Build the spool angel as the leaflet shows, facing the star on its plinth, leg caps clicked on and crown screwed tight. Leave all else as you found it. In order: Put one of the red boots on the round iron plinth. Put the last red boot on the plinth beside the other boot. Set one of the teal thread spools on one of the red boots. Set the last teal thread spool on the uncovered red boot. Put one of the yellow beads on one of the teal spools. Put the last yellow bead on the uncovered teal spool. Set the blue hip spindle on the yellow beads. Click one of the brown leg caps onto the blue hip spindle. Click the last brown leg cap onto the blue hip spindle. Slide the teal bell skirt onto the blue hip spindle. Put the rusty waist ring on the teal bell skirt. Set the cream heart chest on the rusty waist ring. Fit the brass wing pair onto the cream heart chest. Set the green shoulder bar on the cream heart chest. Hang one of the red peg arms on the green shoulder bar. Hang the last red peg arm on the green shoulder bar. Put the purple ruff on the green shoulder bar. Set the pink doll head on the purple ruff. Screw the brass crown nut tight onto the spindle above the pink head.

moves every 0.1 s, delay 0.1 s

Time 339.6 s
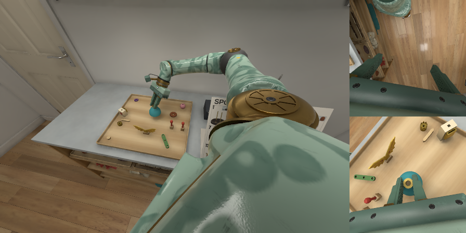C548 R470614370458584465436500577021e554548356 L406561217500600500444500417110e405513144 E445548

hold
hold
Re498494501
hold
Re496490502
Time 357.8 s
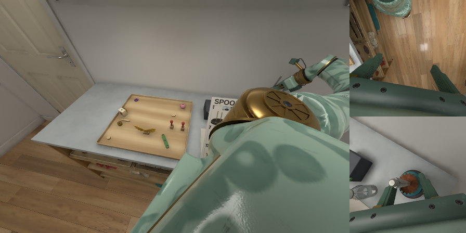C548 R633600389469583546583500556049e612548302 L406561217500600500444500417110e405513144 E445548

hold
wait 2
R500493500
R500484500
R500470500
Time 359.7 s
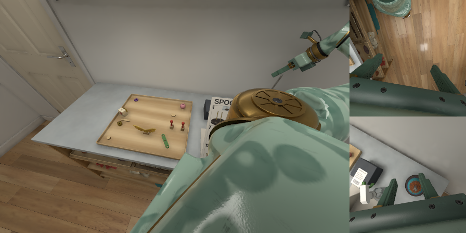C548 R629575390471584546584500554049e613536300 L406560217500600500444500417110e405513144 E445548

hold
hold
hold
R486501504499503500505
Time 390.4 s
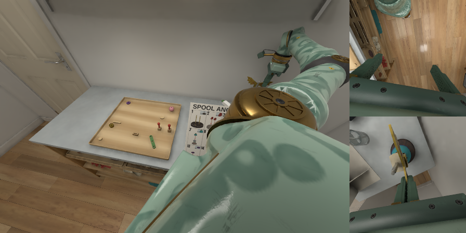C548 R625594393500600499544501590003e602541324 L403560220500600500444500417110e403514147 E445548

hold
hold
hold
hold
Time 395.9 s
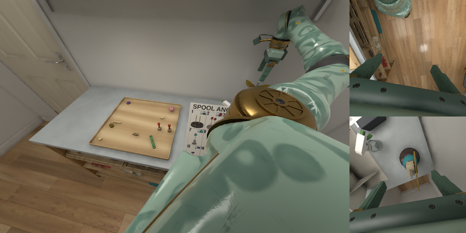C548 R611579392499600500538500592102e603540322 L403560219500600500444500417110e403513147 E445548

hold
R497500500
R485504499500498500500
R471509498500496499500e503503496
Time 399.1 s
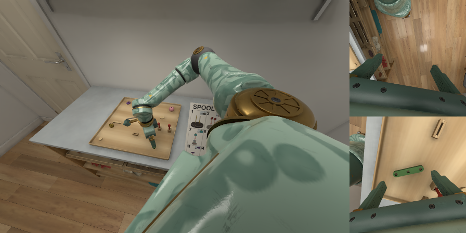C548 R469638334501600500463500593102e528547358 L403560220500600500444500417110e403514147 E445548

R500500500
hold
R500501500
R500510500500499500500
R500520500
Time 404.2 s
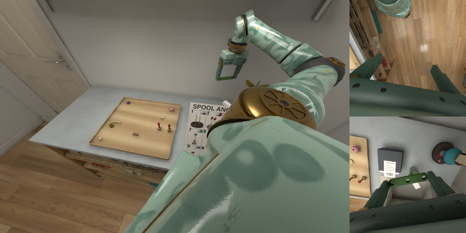C548 R570580389498600499598502517087e600543326 L403560219500600500444500417110e403514147 E445548

R566496503500526499500e509491486
R565498502501526499500
R563500501501525499500
R559501501500523498500
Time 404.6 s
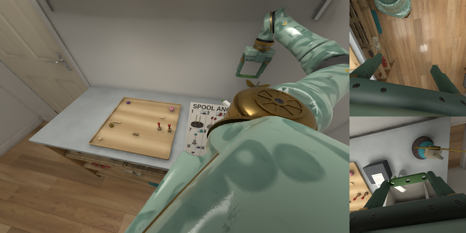C548 R596579390498600500598502481087e604539320 L403560219500600500444500417110e403513147 E445548

R547502501500518498500
R534502500500514499500
R519501500
hold
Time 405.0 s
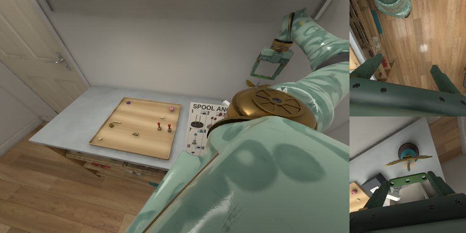C548 R614580390498600500591502458087e605538319 L403560219500600500444500417110e403513147 E445548

hold
hold
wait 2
R500501501
R500503502
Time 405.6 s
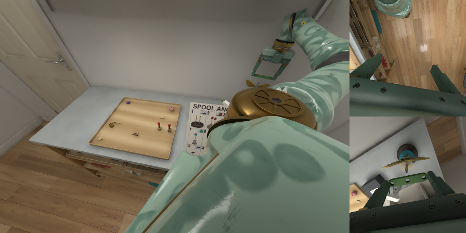C548 R615580390499600500591501458087e605538319 L403560219500600500444500417110e403513147 E445548

R501505502
R501505502
R501505502
R501504502
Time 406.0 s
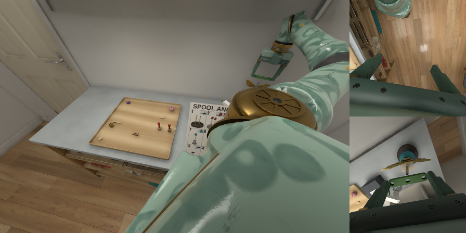C548 R615582391498600500591501458087e604538320 L403560219500600500444500417110e403513147 E445548

R500504502
R500504501
R500505500
R501505500
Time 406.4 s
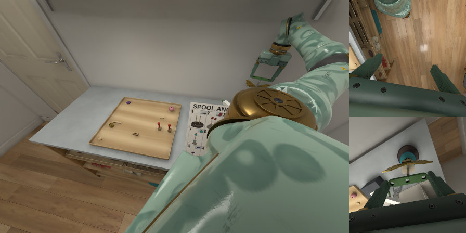C548 R615584392499600500591501458087e604539321 L403560219500600500444500417110e403513147 E445548

R501505500
R500505500
R500505500
R500505500
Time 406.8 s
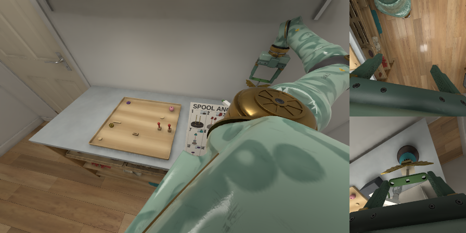C548 R615586392499600500591501458087e604540321 L403560219500600500444500417110e403513147 E445548

R500505500
R500504500
R500502499
R500501499
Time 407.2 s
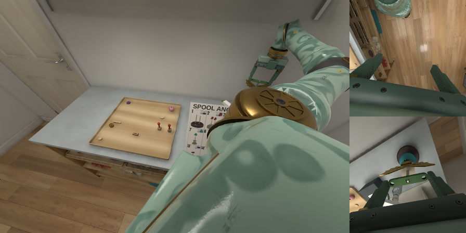C548 R615588392499600500591501458087e604541321 L403560219500600500444500417110e403513147 E445548

hold
hold
R500508500
R500517500
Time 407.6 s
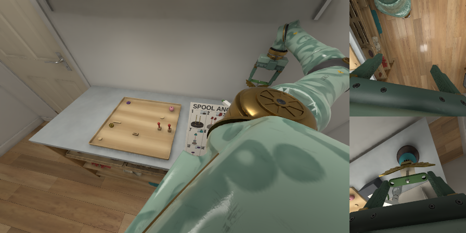C548 R615589392499600500591501458087e604542321 L403560219500600500444500417110e403513147 E445548

R500521500
R500519500
R500515500
R500509499
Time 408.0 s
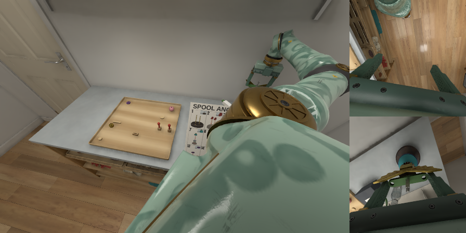C548 R615597392499600500591501457087e604545320 L403560219500600500444500417110e403513147 E445548

R500504499
R500501500500500500510
R500500500500500500508
hold
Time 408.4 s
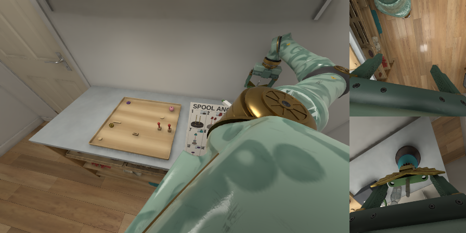C548 R615599392499600500590501457097e604546320 L403560219500600500444500417110e403513147 E445548

hold
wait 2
R500495500
R500488500
R500473500
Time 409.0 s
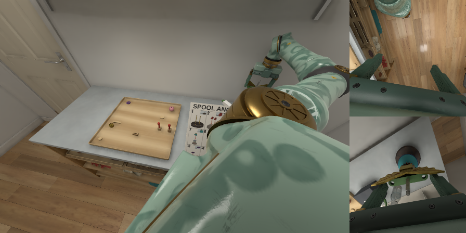C548 R615597392499600500590501457095e604546320 L403560219500600500444500417110e403513147 E445548

R497461500e500482500
R481462499e501485498
R463472498500500500460e502491496
R450495497500499500460e502505496
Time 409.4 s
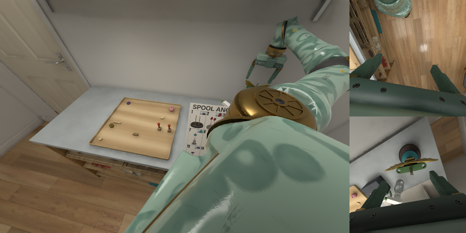C548 R610584392499600500590501457095e604541320 L403560220500600500444500417110e403514147 E445548

R442514497500499500460e500515500
R439525498500499500465e497520504
R438527498e494518509
R438526499499499501500e490516513 Le500500500
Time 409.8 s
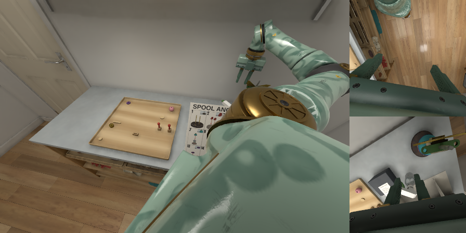C548 R587589391500600501591500459030e604544320 L403560219500600500444500417110e403514147 E445548

R438524500e487514517
R436522501500498501500e484510521
R436520502e481505524
R436518504e476500529
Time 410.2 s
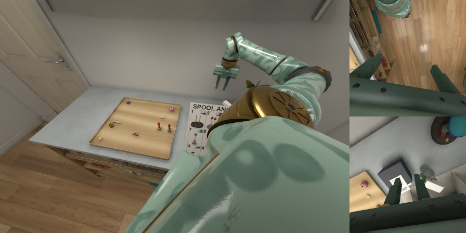C548 R561599391500600500592500460030e599550327 L403560219500600500444500417110e403514147 E445548

R436517505500499500500e472496531
R436517501e471494529
R437516495500498501500
R440517484
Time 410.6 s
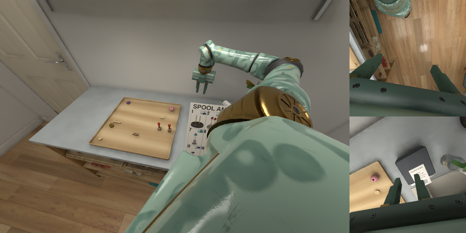C548 R535606391501600500592499461030e588548339 L403560219500600500444500417110e403514147 E445548

R444519474
R449520465500499501500
R453520459
R456520455500498501500
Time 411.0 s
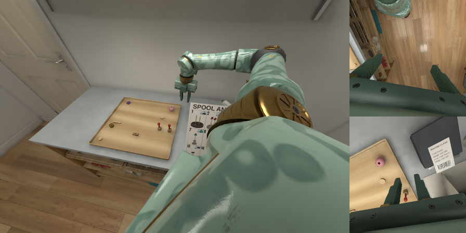C548 R513614380500600500593500463030e577543347 L403560220500600500444500417110e403514147 E445548

R460520452
R466519453500499500500
R471517456
R479512467
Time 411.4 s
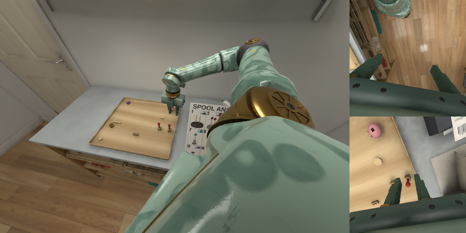C548 R498622362501600500594499465030e566540353 L403560220500600500444500417110e403514147 E445548

R486508477
R493504488
R498501495500499501500
hold
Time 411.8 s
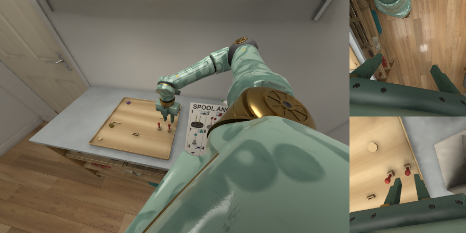C548 R493625353501600500594500465030e558540356 L403560220500600500444500417110e403514147 E445548

hold
R500510500
R500521501e495511501
R501524500e495514501
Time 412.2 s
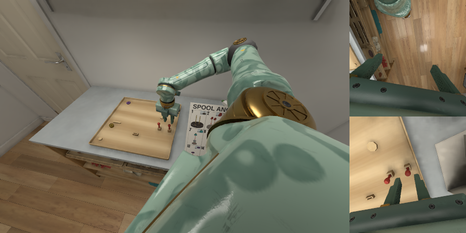C548 R493628353500600500594500465030e558540356 L403560220500600500444500417110e403514147 E445548

R501520500
R500513500
R500508500
R500504500
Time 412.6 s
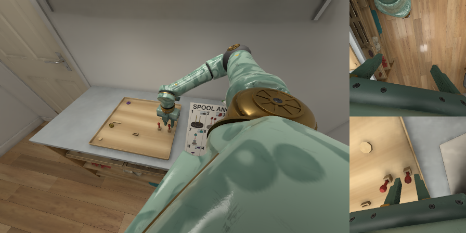C548 R493636353500600500594500465030e556545356 L403560220500600500444500417110e403514147 E445548

hold
hold
R501500499500500500480
hold
hold
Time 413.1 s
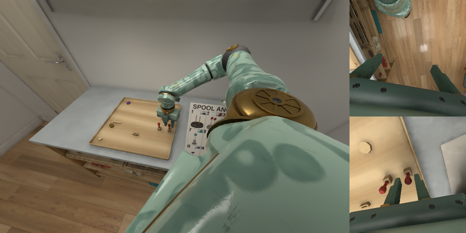C548 R493637353500600500594500465030e555545356 L403560220500600500444500417110e403514147 E445548

R500499500
R500498500
R500494500500500500494
R500489500500500500504
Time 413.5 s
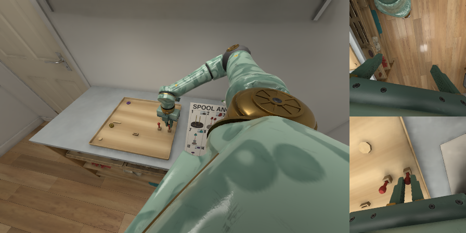C548 R493636353500600500594500465015e556545356 L403560220500600500444500417110e403514147 E445548

R500481500
R500476500
R500476500
R500480500
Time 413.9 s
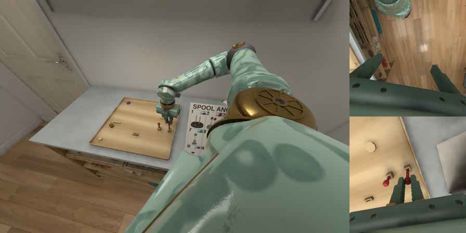C548 R493628353500600500594500465015e558543355 L403560220500600500444500417110e403514147 E445548

R500488499
hold
R500499500
hold
R500498500
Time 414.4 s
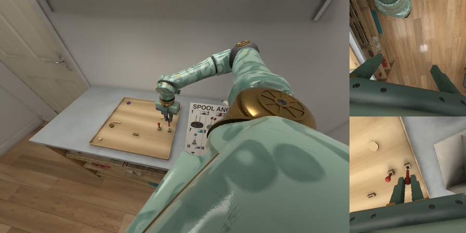C548 R493624353500600500594500465015e560542355 L403560220500600500444500417110e403514147 E445548

R500487500
R500473500
R501457501
R503447503
